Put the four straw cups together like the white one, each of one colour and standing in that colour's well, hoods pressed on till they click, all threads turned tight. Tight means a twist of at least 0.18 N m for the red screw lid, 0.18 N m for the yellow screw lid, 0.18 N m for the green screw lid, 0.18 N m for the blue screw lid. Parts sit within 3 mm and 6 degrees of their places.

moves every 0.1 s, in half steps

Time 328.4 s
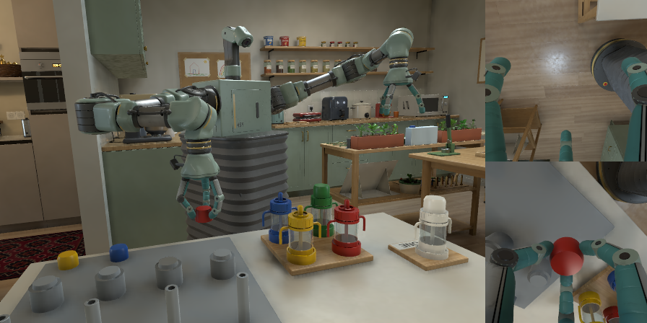C510 R475562443500600500590500544038t500474646i524514646m476514646e404501461 L639509544500600500427500431142t500582647i571459647m429459647e620466611

R628448490500478500500
R630454489500478500500
R630458489498478501500
R630460489498478501500
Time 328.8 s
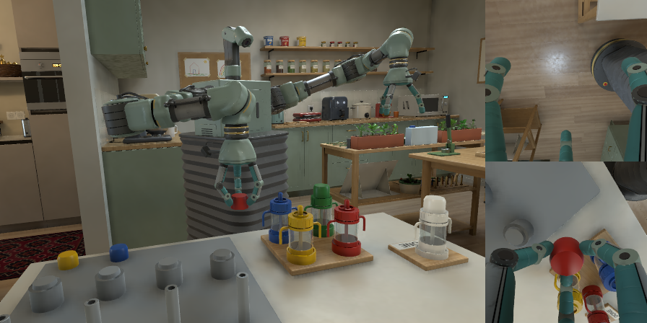C510 R498555441500600500583500556038t500474646i524514646m476514646e426503451 L639509545500600500427500431142t500582647i571459647m429459647e620466611

R632462488500478500500
R632466488500478500500
R634470487499478498500
R632474488499478498500
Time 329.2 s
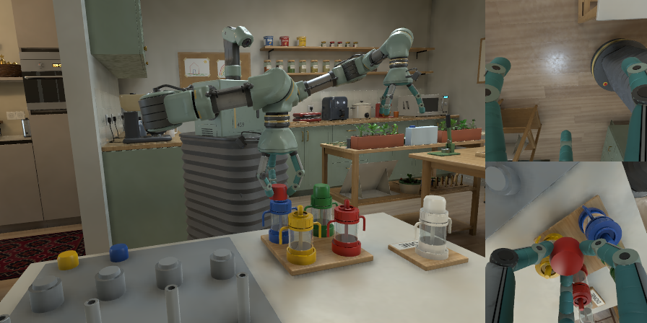C510 R519550438499600500575500566038t500474646i524514646m476514646e450500446 L639509545500600500427500431142t500582647i571459647m429459647e620466611

R634478487499478498500
R632486488499480498500
R630492489499480498500
R617502490499482498500
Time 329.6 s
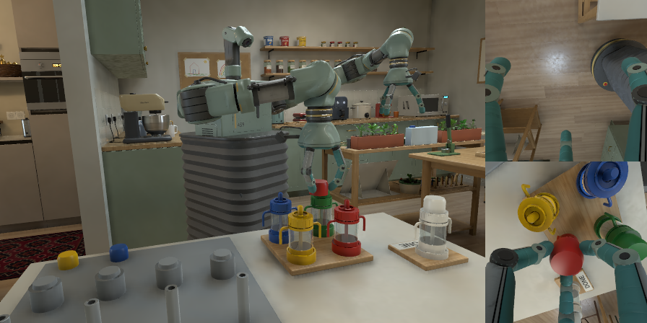C510 R546547436500600501565500576038t500474646i524514646m476514646e474497448 L639509545500600500427500431142t500582647i571459647m429459647e620466611

R599506491497484499500
R572512493497490499500
R548514495
R524510498499498498500
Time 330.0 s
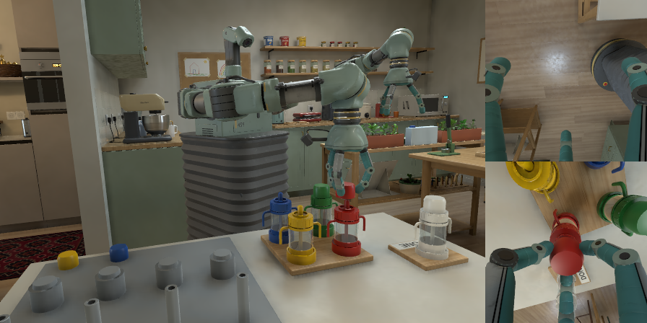C510 R559550434499600500560500580038t500474646i524514646m476514646e491496454 L639509545500600500427500431142t500582647i571459647m429459647e620466611

hold
hold
hold
hold
hold
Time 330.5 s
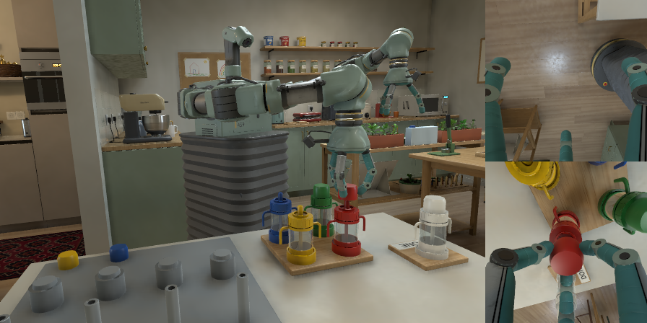C510 R560550434500600500560500580038t500474646i524514646m476514646e492496455 L639509545500600500427500431142t500582647i571459647m429459647e620466611

hold
R496498500
hold
R494498501
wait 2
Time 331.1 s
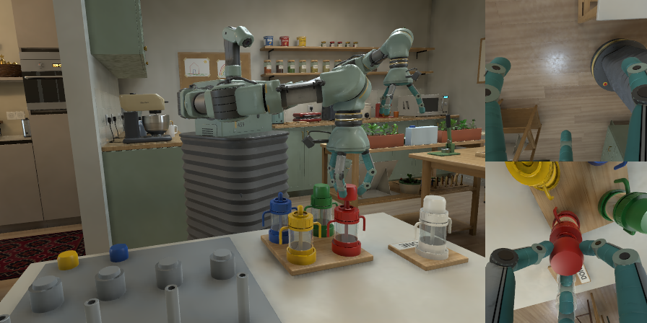C510 R560550434500600500560500580038t500474646i524514646m476514646e492496454 L639509545500600500427500431142t500582647i571459647m429459647e620466611

hold
Rt500512495i484491493m516489492
R496500500t500523490i472484484m528482483
R496502500t500532482i462478471m539477470
R496504500t500533481i462478471
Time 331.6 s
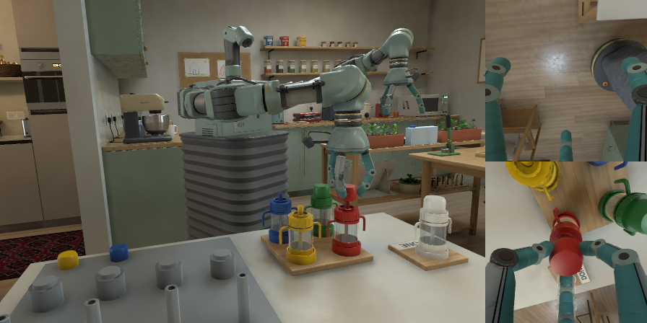C510 R559551434500600500560500580037t500474646i522513645m476514646e491497454 L639509545500600500427500431142t500582647i571459647m429459647e620466611

R496506500
R496508500
R496510500i463478472m539476470
R497510502
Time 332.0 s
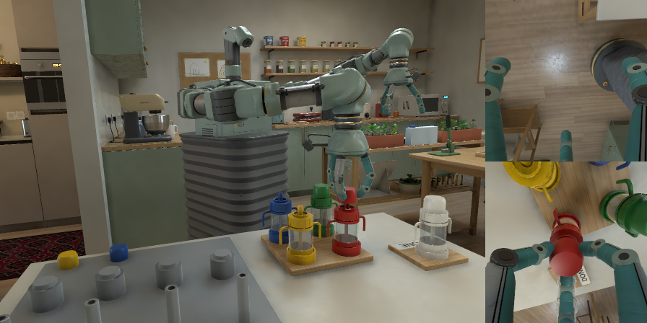C510 R559552434500600500560500580036t500475646i522513645m477514646e491498454 L639509545500600500427500431142t500582647i571459647m429459647e620466611

R497510502
R497510502
R498510501
R498512501
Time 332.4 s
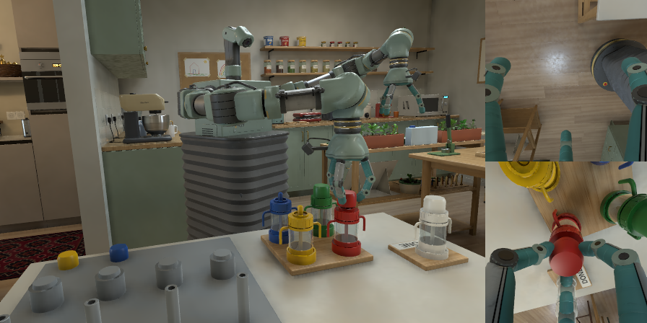C510 R559555434500600500560500580036t500475646i522513645m477514646e491499454 L639509545500600500427500431142t500582647i571459647m429459647e620466611

R498512501
R497512502
R495510503
R495510503
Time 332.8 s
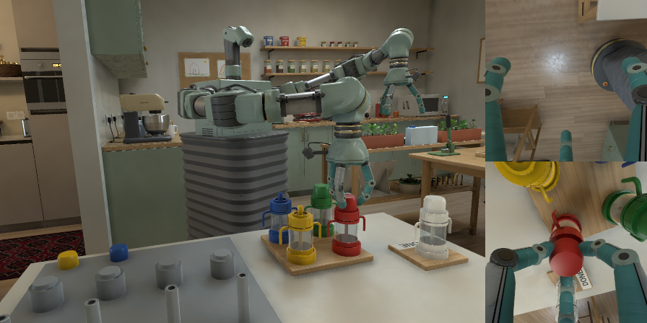C510 R559557434500600500560500580036t500475646i522513645m477514646e491501454 L639509545500600500427500431142t500582647i571459647m429459647e620466611

R495512503
R495516503
R495520503
R493524504
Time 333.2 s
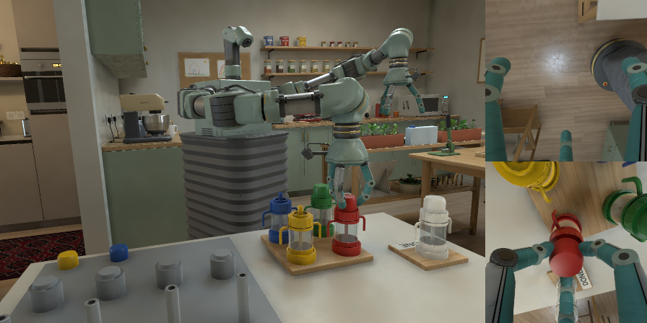C510 R559557434501600499560500580036t500475646i522513645m477514645e491501454 L639509545500600500427500431142t500582647i571459647m429459647e620466611

R493528504
R493532504m538477472
R493536504
R491538505
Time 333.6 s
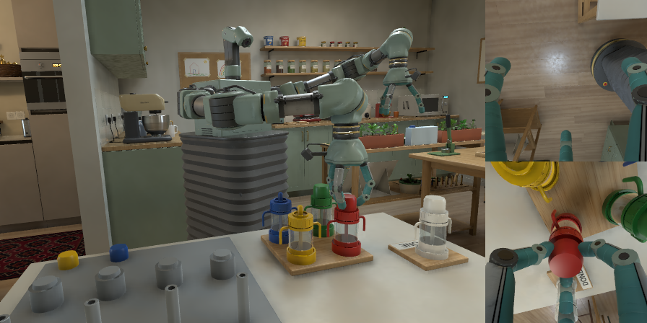C510 R559557434501600499560500580036t500474645i522513644m476514645e491502454 L639509545500600500427500431142t500582647i571459647m429459647e620466611

R491542505
R491544505
R490546503i465480475
R492544502
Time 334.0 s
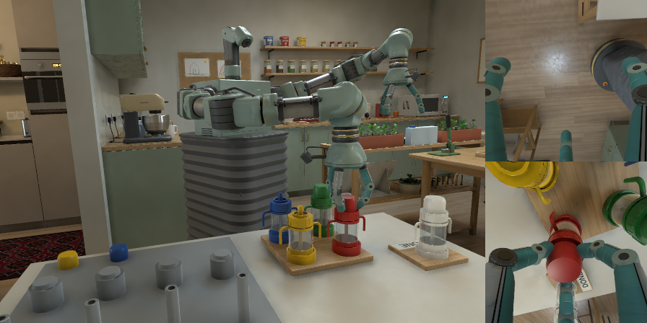C510 R559559435501600499560500580036t500474646i520512643m476514645e490503454 L639509545500600500427500431142t500582647i571459647m429459647e620466611

R490544503
hold
R492544502
hold
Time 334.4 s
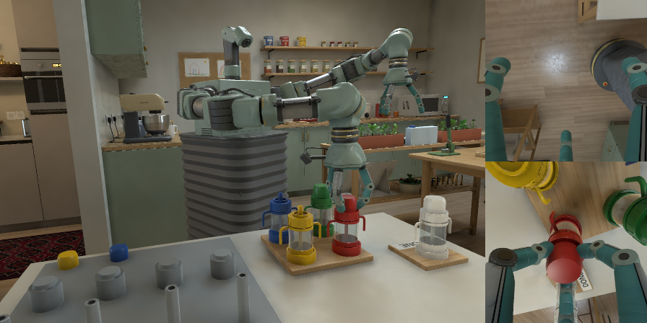C510 R559559435502600498560500580036t500474645i519512642m475514645e490503454 L639509545500600500427500431142t500582647i571459647m429459647e620466610

hold
R499500498501500502500
hold
R499502498
hold
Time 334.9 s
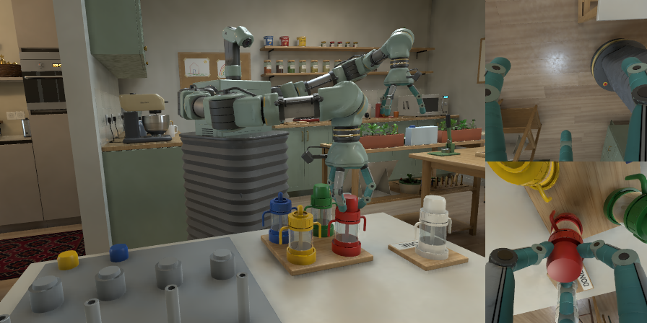C510 R560559434502600499561500580036t500474645i520512643m476515645e490502454 L639509544500600500427500431142t500582647i571459647m429459647e620466611

hold
hold
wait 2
R497498499500500500500
hold
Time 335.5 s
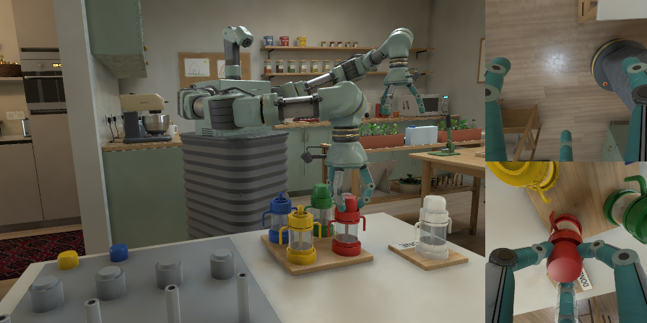C510 R559559434502600499561500580036t500474645i520512643m476515645e490502454 L639509545500600500427500431142t500582647i571459647m429459647e620466611

hold
hold
R497498502
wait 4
Rt500519492i479488489m524485488
R496502500501500502500t500502500i497499500m503498500
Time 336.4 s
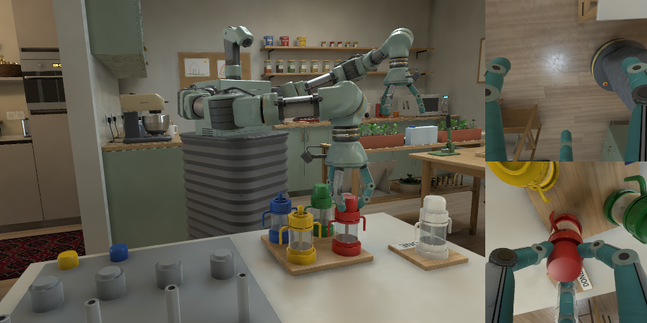C510 R559559434502600499561500580037t500474646i520512644m475515646e490502454 L639509545500600500427500431142t500582647i571459647m429459647e620466611

R494504501502500503500t500499500i501500500m499500500
Rt500498500i502501500m498501500
Rt500498499
hold
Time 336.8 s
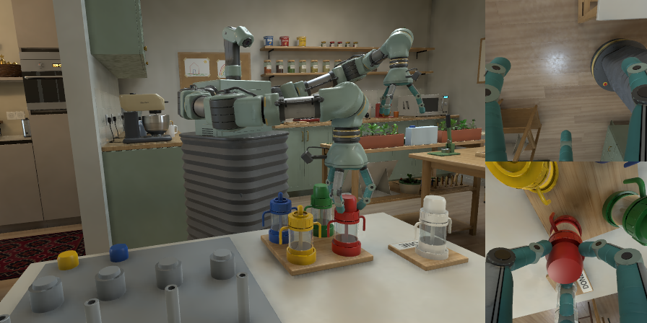C510 R559559434500600500560500580042t500471646i523514644m473516646e491502454 L639509545500600500427500431142t500582647i571459647m429459647e620466611

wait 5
Rm500500499
R498490501
R498472501
R491452501
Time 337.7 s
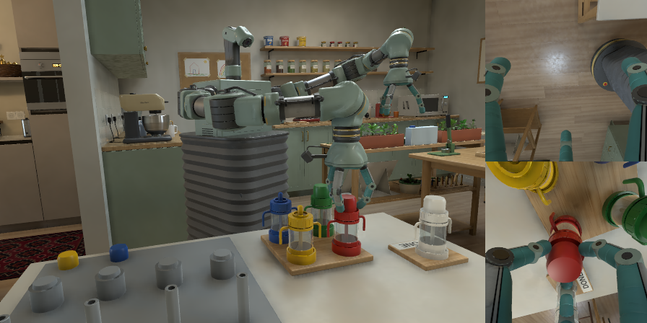C510 R559558434500600500561500580043t500470645i523514644m473517645e491501454 L639509545500600500427500431142t500582647i571459647m429459647e620466611

R478438501500502500500
R453438502500504500500m500500501
R424448505500510500500
R394464504500514500500t500499501i502501501
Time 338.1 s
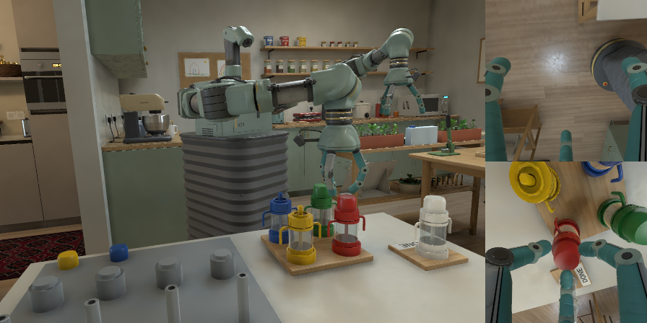C510 R553548434500600499562501578043t500470645i523514644m473517646e484496451 L639509545500600500427500431142t500582647i571459647m429459647e620466611

R375480504502516499500t500498501i504502502
R366494504502516499500t500498501i505502502m499500501
R364504505503518501500t500498500
R364512505501518502500i502501501
